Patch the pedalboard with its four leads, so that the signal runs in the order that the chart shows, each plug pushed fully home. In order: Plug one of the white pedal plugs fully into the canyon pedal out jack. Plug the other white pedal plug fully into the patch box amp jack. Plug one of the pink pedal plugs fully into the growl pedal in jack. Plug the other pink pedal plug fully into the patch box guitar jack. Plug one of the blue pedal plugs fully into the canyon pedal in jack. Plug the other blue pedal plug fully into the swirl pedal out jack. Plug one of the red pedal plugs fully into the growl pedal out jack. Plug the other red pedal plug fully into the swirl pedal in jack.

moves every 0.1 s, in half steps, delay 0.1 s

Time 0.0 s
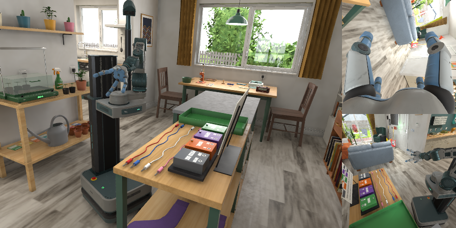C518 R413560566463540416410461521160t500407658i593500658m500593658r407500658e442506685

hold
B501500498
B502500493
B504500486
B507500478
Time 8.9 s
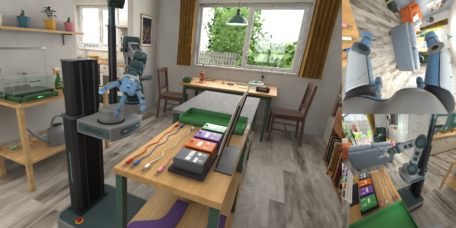C518 R452560476493541409409461490160t500407658i593500658m500593658r407500658e439506598

R573528512514476503500e505500496
R607540522522466505500e510502494
R635550537527454508500e508502489
R653554558530442512500e508502486
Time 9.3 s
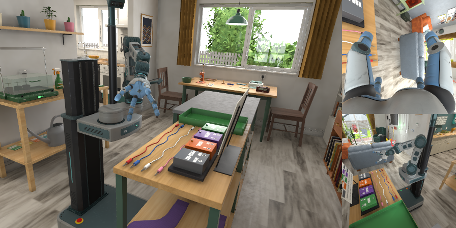C518 R474569481512554417416461462160t500407658i593500658m500593658r407500658e440506596

R664554583532432517500e510500482
R667554607532424520500e510502478
R656550631533414523500e509502475
R633542652530406525500e507502474
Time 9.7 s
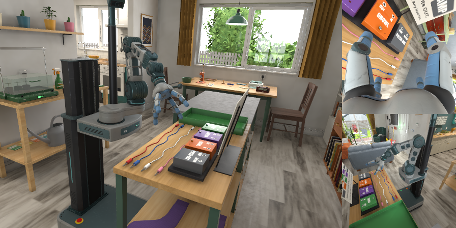C518 R510581503540575447456465417160t500407658i593500658m500593658r407500658e441506591

R606534665525404525500e506502472
R575528664522404523500e506502469
R543518655518404521500e504502468
R514510642514408521500e504502468
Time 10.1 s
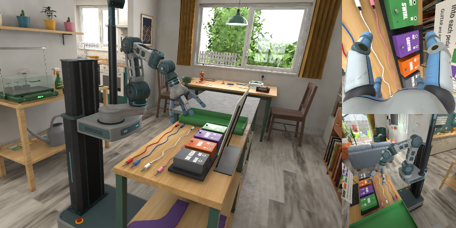C518 R527587539547588491527477407160t500407657i593500658m500593658r407500658e442507585

R494508620510418519500e506502469
R481504597508430514500e504502472
R476500573508442511500e502500476
R478500549504456509500e504500480
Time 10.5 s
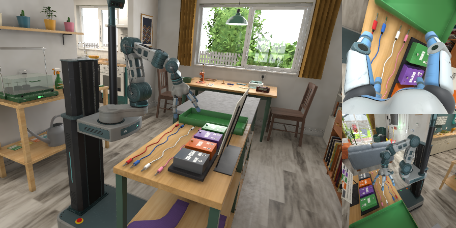C518 R524588562533593517573487433160t500407658i593500658m500593658r407500658e442507579

R485500528503472506500
R493500512
R498500504502496501500
hold
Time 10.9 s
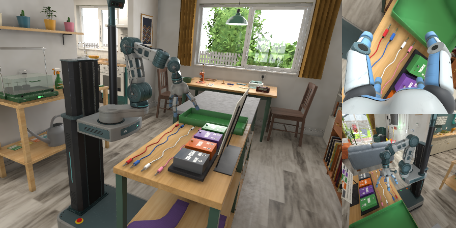C518 R522588566528593522581489443160t500407658i593500658m500593658r407500658e442507578

hold
R522502514511508504500t500508500i492500500m500492500r508500500
R543504530521518507500t500512500i488500500m500488500r512500500
R549512531526520507500t500511500i489500500m500489500r511500500
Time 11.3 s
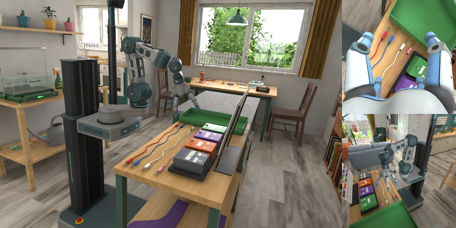C518 R526589569527592528578496437154t500414658i587500658m500587658r413500658e448506574

R540518526527520508500t500511499i490500499m500489499r510500499
R532524520529522509500t500511500i489500500m500489500r511500500
R530530516529522509500t500511500i489500500m500489500r511500500
R526534512527522508500t500512500i488500500m500488500r511500500
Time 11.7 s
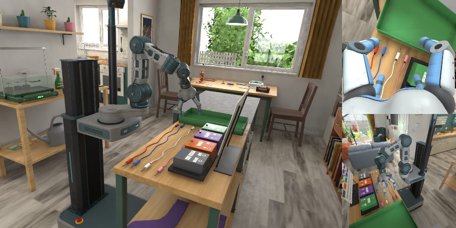C518 R534594575526587542567516427126t500428658i574500658m500573658r426500658e460505566

R521538507527522508500t500512500i489500500m500489500r511500500
R516540504528522506500t500512500i489500500m500489500r511500500
R512544502528522506500t500512500i489500500m500489500r511500500
R512550500527522508500t500512500i489500500m500489500r511500500
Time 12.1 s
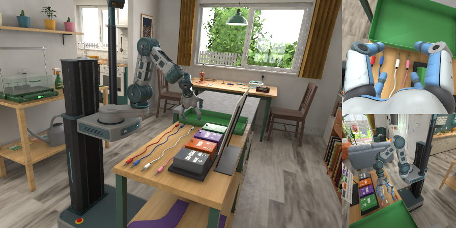C518 R538602576528579555553535423099t500443658i561500658m500561658r439500658e471507557

R510554499526520510500t500512500i488500500m500488500r512500500
R506560497519516506500t500512500i488500500m500488500r512500500
R503560499512510502500t500512500i488500500m500488500r512500500
R500538500506506501500t500513500i487500500m500487500r513500500
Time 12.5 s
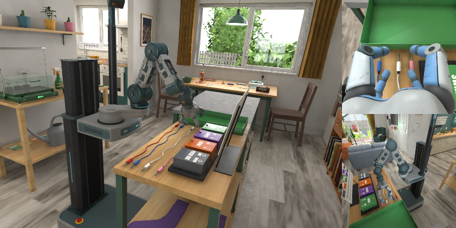C518 R540615576531571563542549424070t500458658i547500658m500547658r453500658e482513546

Rt500513500i487500500m500487500r513500500
R498500499t500512500i487500500m500487500r513500500
Rt500506500i487500500m500487500r513500500
Rt500502499i497500499m500497499r503500499
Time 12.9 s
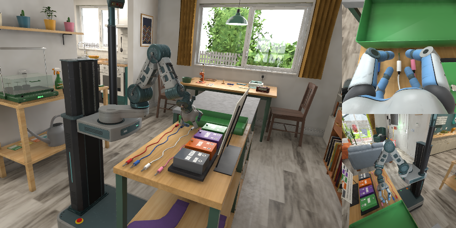C518 R540616576532571563541550423040t500473658i532500658m500532658r468500658e483514544

Rt500510496i487500495m500487495r513500495
R500504500t500502500i496500499m500496499r504500499
R500514500500502500500t500509497i484500494m500484494r517500494
R500522500t500515492i475500487m500475487r525500487
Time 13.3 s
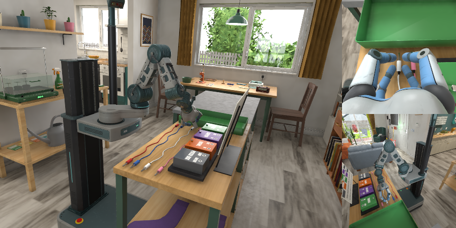C518 R540618576532571563540550423026t500478656i523500655m500522655r477500655e484514544

R498524499t500499500i501500501m500501501r499500501
R498524499t500491504i511500506m500511506r489500506
R500518500
R500512500
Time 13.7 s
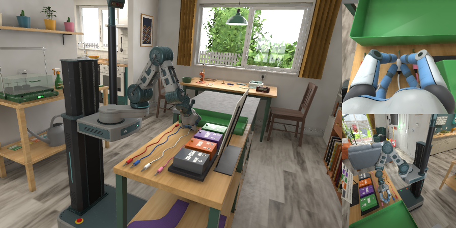C518 R540623576532571563540550423027t500476657i523500656m500522656r478500656e487517542

R500506500m500504502r496500502
Rr495500502
Rm500505502
Rm500506502r494500502
Rt500492500i508500500m500493500r507500500
Rm500488497r512500497
Ri506500500m500489497r511500497
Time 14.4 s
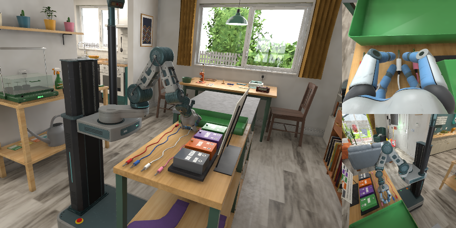C518 R539623576533571563540550423031t500471657i528500658m500521657r479500657e487517541

Rm500492497r508500497
Rr507501497
Rm499493497
hold
hold
hold
hold
Rm500490498r510500498
Rm500485493r515500493
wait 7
R502494501
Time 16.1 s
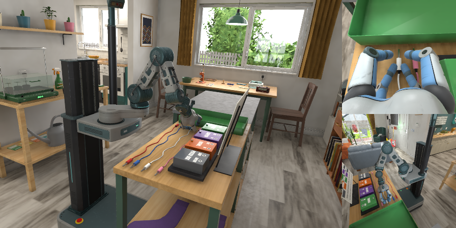C518 R539623576533571563540550423033t500467657i532500658m500519657r481500657e487517541

R502484501
R499462502
R501446503
R506444515
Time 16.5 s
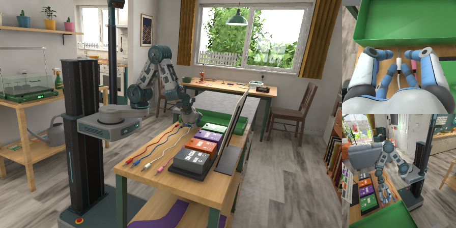C518 R540616576533571563540550423033t500467657i532500658m500519657r481500657e483513545

R512448527
R518456542
R523466546
R516482534
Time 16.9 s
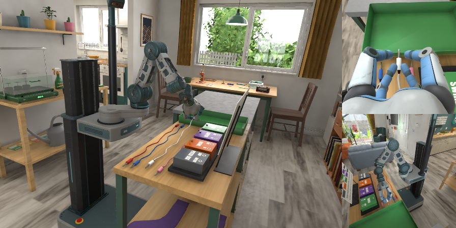C518 R543607583532571563540550423033t500467657i532500658m500519657r481500657e479511551

hold
hold
hold
R500500500
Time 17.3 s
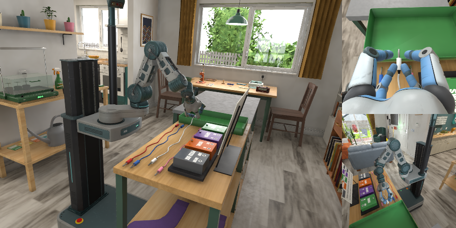C518 R544605586532571563540550423033t500467657i532500658m500519657r481500657e478510554

R502496492496498498500
R508488468486490497500
R515480447475484496500
R515480442470480493500
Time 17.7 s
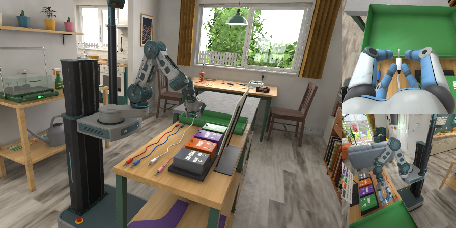C518 R546603579530576557546541421033t500467657i532500658m500519657r481500657e477509554

R512482449468480492500
R511482456468480492500
R510482460469480494500
R509484462469480494500
